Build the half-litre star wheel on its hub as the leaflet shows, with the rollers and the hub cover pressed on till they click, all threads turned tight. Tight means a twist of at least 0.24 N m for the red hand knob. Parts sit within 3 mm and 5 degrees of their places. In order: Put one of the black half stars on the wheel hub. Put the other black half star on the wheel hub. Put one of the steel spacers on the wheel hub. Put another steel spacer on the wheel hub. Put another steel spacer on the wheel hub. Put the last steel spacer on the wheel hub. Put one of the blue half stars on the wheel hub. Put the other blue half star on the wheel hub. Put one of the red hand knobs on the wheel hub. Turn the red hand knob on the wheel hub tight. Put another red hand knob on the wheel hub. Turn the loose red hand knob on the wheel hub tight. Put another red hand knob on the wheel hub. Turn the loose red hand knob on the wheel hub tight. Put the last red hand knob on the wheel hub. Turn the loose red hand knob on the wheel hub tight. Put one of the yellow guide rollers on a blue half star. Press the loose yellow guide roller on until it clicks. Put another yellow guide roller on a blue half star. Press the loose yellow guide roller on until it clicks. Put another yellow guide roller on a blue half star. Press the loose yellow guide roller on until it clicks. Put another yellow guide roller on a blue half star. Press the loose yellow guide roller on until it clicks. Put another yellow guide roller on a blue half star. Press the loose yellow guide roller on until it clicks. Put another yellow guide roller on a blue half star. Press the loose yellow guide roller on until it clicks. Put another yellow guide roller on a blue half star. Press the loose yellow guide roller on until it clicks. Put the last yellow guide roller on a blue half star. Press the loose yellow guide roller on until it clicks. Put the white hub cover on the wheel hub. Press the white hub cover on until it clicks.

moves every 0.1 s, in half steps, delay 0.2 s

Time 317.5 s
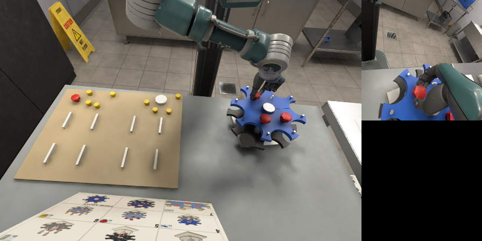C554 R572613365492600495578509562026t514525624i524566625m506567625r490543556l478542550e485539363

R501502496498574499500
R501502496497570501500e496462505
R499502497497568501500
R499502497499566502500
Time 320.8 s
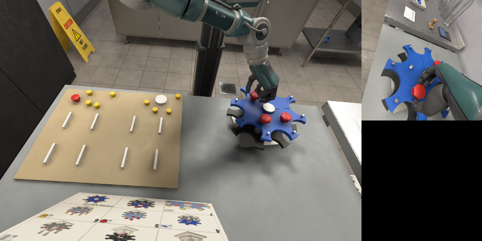C554 R572613365491600504587510451039t515519624i524573625m506573625r490540562l478540556e481528365

R501498503500448500500r500501501
R501500503500448500500r500501501l500500501e513486499
R501500503500448500500r500501501e484540498
R502500505502448501500e465578497
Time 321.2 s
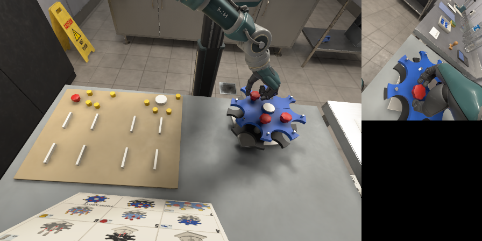C554 R573613365491600501599509495038t515520624i524573625m506573625r490540565l479539559e487515366

R500498506502448501500e471586497
R502498507500440500500e486590497
R502500505500418500500
R500502504500394500500
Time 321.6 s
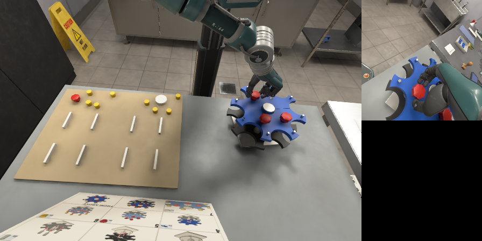C554 R572613365491600498596509527038t515520624i524573625m506573625r490540566l479539560e482527365

R502498505500380500500
R500500504500378500500
R499498504499378502500e583512478
R497500503499378502500e586500482
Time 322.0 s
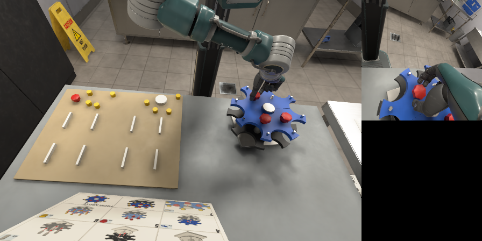C554 R572613365495600493557509582038t515520624i524573625m506573625r490540566l479539560e489539362

R499500502497378501500e585486485
R497502501497380501500e583476489
R498498499497388503500
R498498499499404504500e553480497
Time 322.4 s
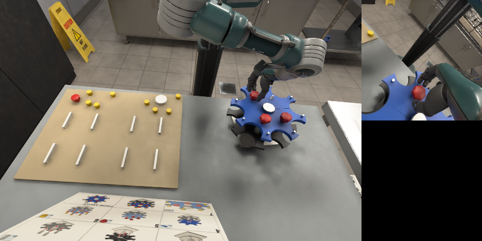C554 R572613365503600492475509596038t515520624i524573625m506573625r490540566l479539560e505540358

R500498500499442502500
R500500500499478502500
R499502502
hold
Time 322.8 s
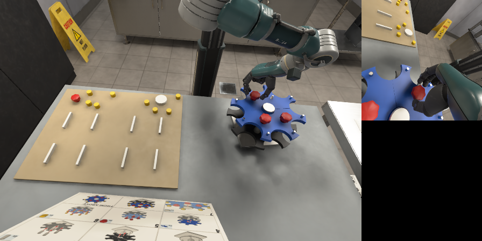C554 R572613365507600495422509561038t515520624i524573625m506573625r490540566l479539560e516536358

Rt500503500i500497500m501497500
R503500503t500505500i500495500m501495500
R502502501
Rt500499500i500495500m500495500
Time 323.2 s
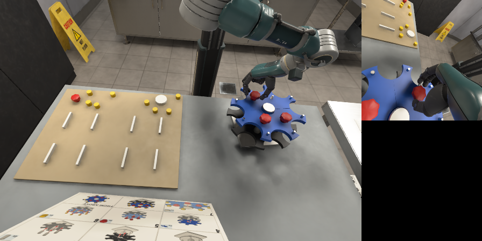C554 R571613365507600495421508560037t515521624i524573625m506573625r490540566l479539560e516536358

Ri500495500m500495500
R501500503500502500500i500495500m499500500
R503500503498510499500i500495500m500501500
R504500501498530499500t500507499i499498499m500497499
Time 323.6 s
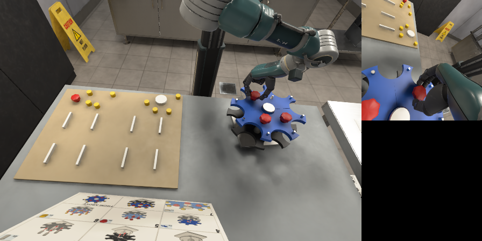C554 R571613365506600495421508560031t515521624i524566625m507568625r490540566l479539560e516536358

R503500503501554498500t501515497i498494498m500492498r500500497l500501498e477506500
R505500504501584498500t501518496i498492497m499490497l501500497
R507498505501608498500t501515497i499493498m499491497r500500497l501500497
R507498503500620500500t501516496i499491497m500490496r500500497l501500497e424510509
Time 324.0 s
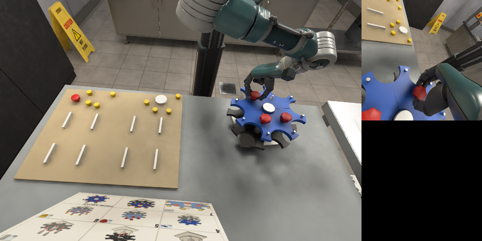C554 R571613365506600493435509575028t515523624i524565625m506568625r490540565l479539559e514537358

R507498503498620499500t501517496i498490497m500489496e418502513
R508500501498620499500t502519495i498489497m500488496r500500497l500500498e416494517
R506498500499622497500t502521494i498488496m499487495r500500497l500500498e410492523
R505498498499622497500l500500498
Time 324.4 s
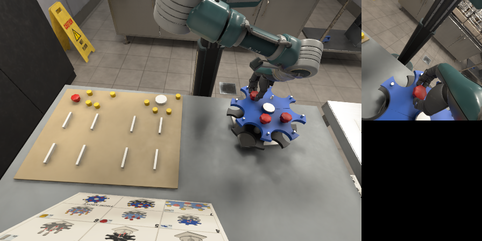C554 R572613365498600491509509599027t515524624i524565625m506567625r491540561l479539555e500539359

R506498496498618499500r499501498l500501498e428472526
R504498495498600499500t501521494e459452518
R503498497498582499500
R501498496498572499500i498488497r500501499l500501499
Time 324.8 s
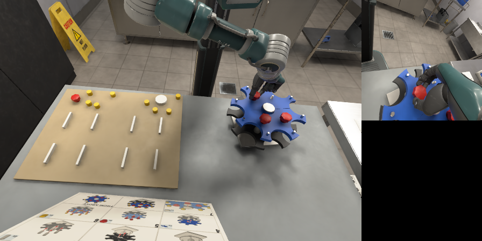C554 R572613365492600496581509558026t516525624i524565625m506567625r490540558l479540553e484536364

R502500494496568499500e500442506
R500500496496564500500
R499500497497560501500t500521494m500489496r500501499l500501499
R499500497497558501500
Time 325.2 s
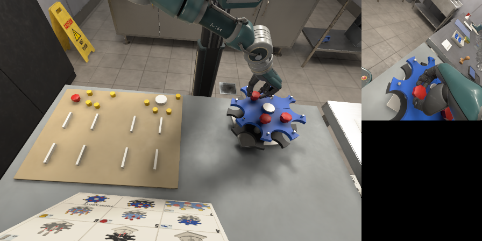C554 R573613365491600501599509507026t516524624i525565625m506566625r490541557l478541552e482525366

R499500497497566501500
R499500497497582501500
R499500497497594501500
R499500497497606501500
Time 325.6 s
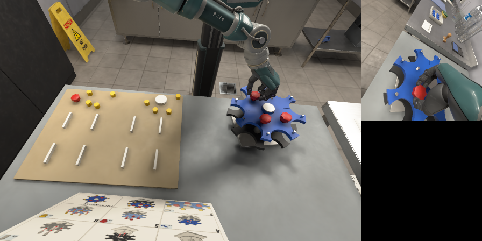C554 R573613365492600505593509464026t516524624i525565625m506566625r490542556l478542551e480527366

R499498497497614501500e563542475
R498498499497620501500
R497498501497622501500e591540475
R497498503498622499500e593538482
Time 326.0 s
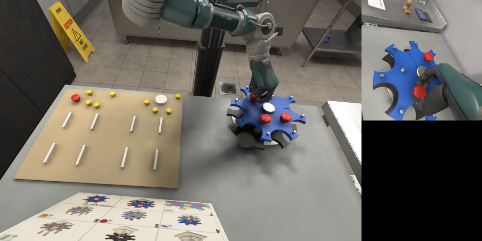C554 R573613365496600509545510411026t516524624i525565625m506566625r490542556l478542551e486539363

R497498503499620502500e594500483
R498498506499614502500e591470486
R498498506499602502500e576450491
R500496506500564500500e545460496
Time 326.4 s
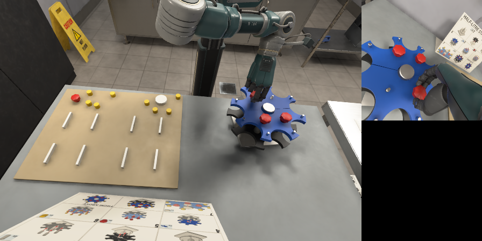C554 R573613364504600509462510408026t515524624i525564625m506566625r490542556l478542551e504544359

R500496506500526500500
hold
R500498504
Rt500516496i498491497m500491497r500501500
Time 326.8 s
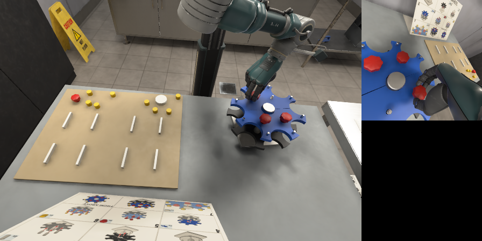C554 R572613364507600505423509437026t515524624i525564626m506567625r490542556l478542551e515537357

R500496504500496500500t500506499i499497499m500497499r500501500
R499496504500488500500t500499500i500501500m500501500r500499500
R499496502500468500500t500499500i500501500m500501500r500499500
R501498503500446500500t499498500i500502500m500502500
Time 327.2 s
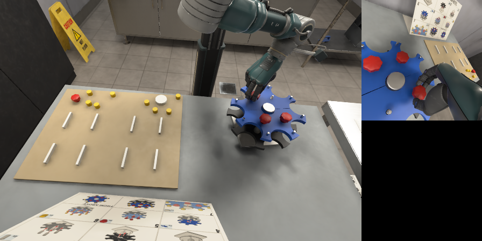C554 R572613364507600505424509436028t515524624i525565626m506567626r490543556l478542551e515537358

R502500501500418500500t499498500i500502500m500502500e463470503
R503500499502396501500t499495500i500506500m500506500r500500501l500499501
R504500500502384501500t500497500i499507500m500505500r500498503e427458511
R504500501500384500500t500499500i499505500r500499506l501498505e419458516
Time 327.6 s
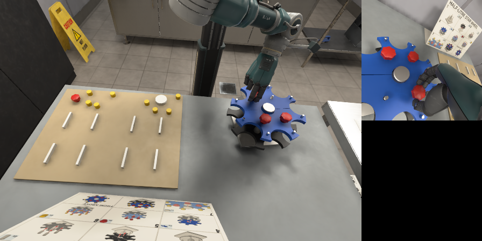C554 R572613364504600508459509409033t515521624i525568626m506570626r490542556l478542551e511533358

R504500501500384500500t500502500i499501500l501499504
R503500503500384500500r500500503l501499506e423462526
R503500503500382500500t500501500r500500502
R505498504500386500500r500500502l500499503e463440524
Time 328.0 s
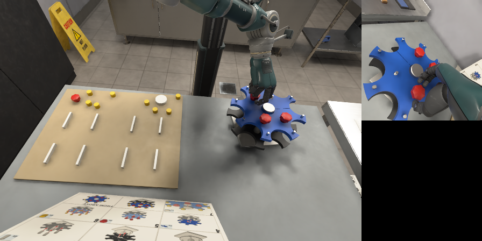C554 R572613364496600509540510409039t515519624i524574626m506574626r490541562l479540555e496525361

R504498501500406500500r500500502
R506498502501428498500r500500502l500500501
R505498504503440499500r500500502e554422510
R501498503502446501500e572418513
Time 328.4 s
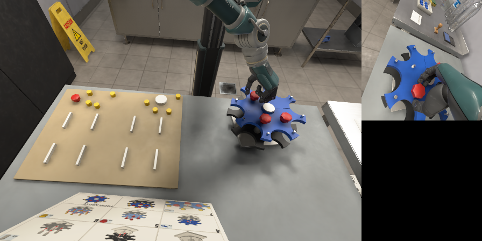C554 R572613365491600504591509459039t515520624i524573626m506574626r490540564l478539559e489514365

R500498500499456502500e552448509
R502500501498468499500e518486503
R501500503498474499500e491508496
R502500505500476500500e467538492
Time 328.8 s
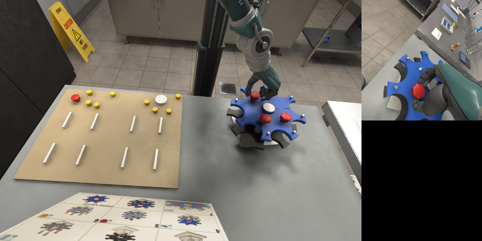C554 R573613364491600501599510493039t515520624i524573626m506574626r490541566l479539559e499501367

R503500510502474501500
R502500507502474501500
R500500504500476500500
R502500505500476500500e464560495
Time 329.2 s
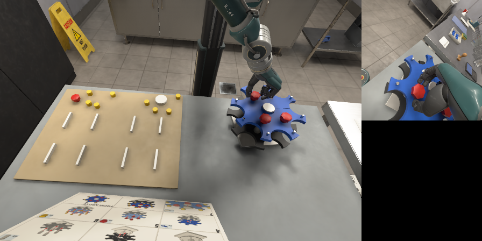C554 R573613365491600499599509510039t515520624i524573626m506574626r490541566l479539559e494506366

R502500505500476500500
R502500505500458500500e470580495
R502498505500428500500e479606492
R500500504502402501500
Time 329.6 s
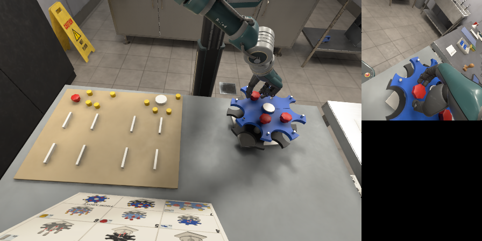C554 R572613365491600498596509528039t515520624i524573626m506574626r490541566l479539559e487518365

R499500504502388501500
R502498505500384500500e569528477
R502498505500384500500
R500498504499386502500e583500480
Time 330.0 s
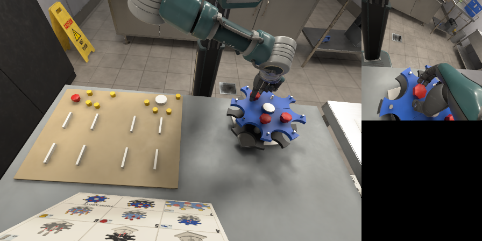C554 R572613365496600492547509588039t515520624i524573626m506574626r490541566l479539559e492536361

R497500503499392502500
R497500501499412502500
R499500502499450502500
hold
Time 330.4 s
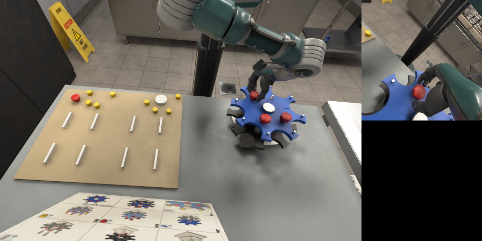C554 R572613365502600492481508598039t515520624i524573626m506574626r490541566l479539559e504537358

hold
hold
Rt500505500i500494500m500494500
Ri500493500
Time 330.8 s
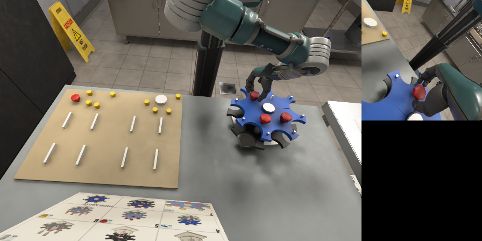C554 R572613365503600492468508594039t515520624i524573626m506574626r490541566l479539559e508537358

R501500503t500505500i500493500m500494500
R501500503500502500500t500499500i500493500m500494500
Rt500505499i499496499m500497499
R501500503498508499500t501514497i499493498m500494497r500500498l500500498
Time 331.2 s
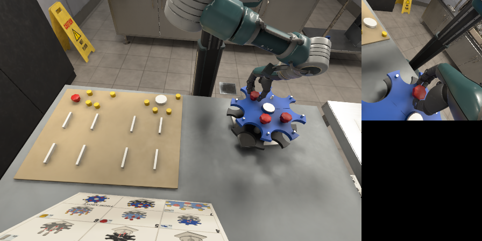C554 R572613365503600492468509594030t515523625i524567626m506569626r490541566l479539559e508537358

R502500501498526499500t502523493i498491496m500491495r500500497l501500497e485496501
R504500501500550500500t503524493i498489497m500489496
R503500503500580500500t503524493i498488496r500500497l501501497e448500508
R503500503500606500500m500488496r500500497
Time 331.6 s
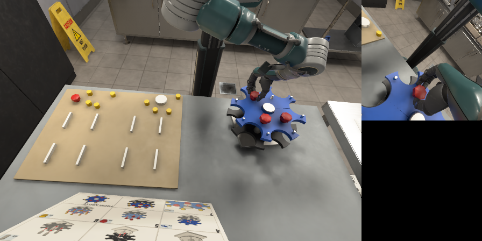C554 R572613365502600491480509598027t514525624i524566625m506568625r490541563l479539557e506537358

R504500501498618499500l500500498e418494518
R504500500498618499500r500500497l500500498
R504500500498616499500e433472524
R503500497498610499500r499501497l500501498e449452521
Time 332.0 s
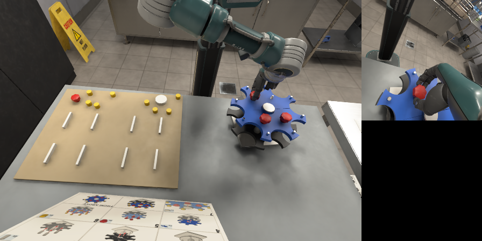C554 R572613365495600492552509585027t514525624i524566625m506568625r491540560l479540555e493536361

R503500497499594497500e470440516
R501500496499576497500
R501500498498566499500t503523493r500501499l500501499e495460509
R501500498499564502500e482496508
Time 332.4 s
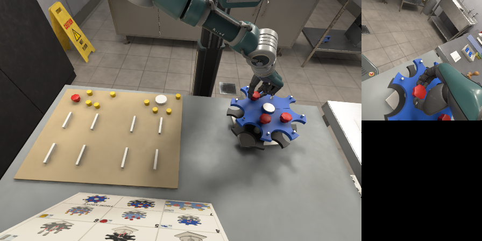C554 R573613365492600499597508524027t515525624i525566625m506567625r490541557l478541552e483525365

R501502498499566502500e467542509
R501502498499570502500r500501499l500500499e465564508
R501500498498572499500
R501500498498580499500
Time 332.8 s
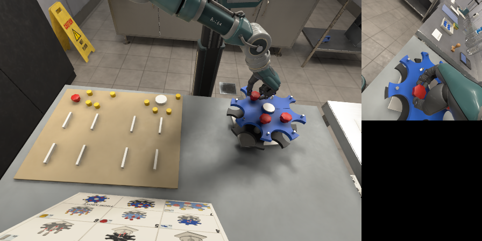C554 R573613365491600503598509484026t516525624i525566625m506567625r490542557l478542551e480527366

R501500498497592501500
R501500498499604502500e534546483
R501500498500614500500
R498500499498618499500e577540474
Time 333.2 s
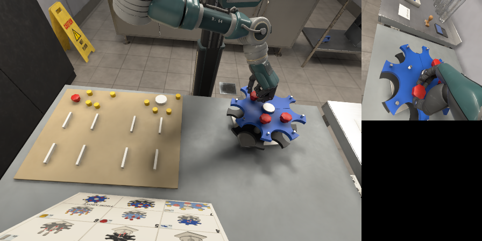C554 R572613365494600507572509431026t517525624i525566625m506567625r490543556l478542551e478538366

R498500499497620501500
R499500502499618502500t500523493m500490496e590538479
R499500504500612500500e591504481
R499498504499590502500e576468482
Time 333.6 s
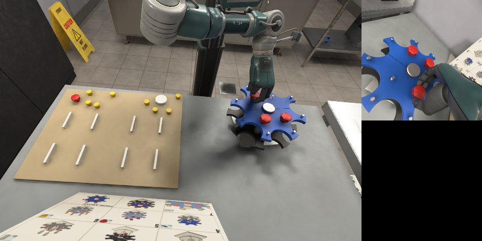C554 R572613364501600509498509400026t516524624i524566625m506566625r490543556l478542551e492548362

R499498502499550502500e545468489
hold
hold
R499498502501500503500
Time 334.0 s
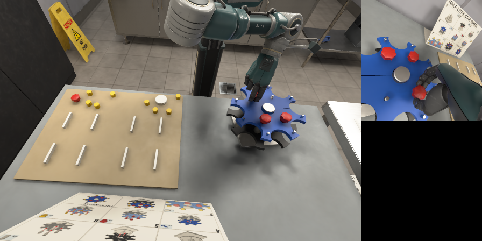C554 R572613364506600507449509415027t514524624i524565625m506567625r490543556l478542551e507546359

hold
hold
R501498503502496501500t502514497i499493498m500494498
R501498503502490501500t500502500i500499500m500499500
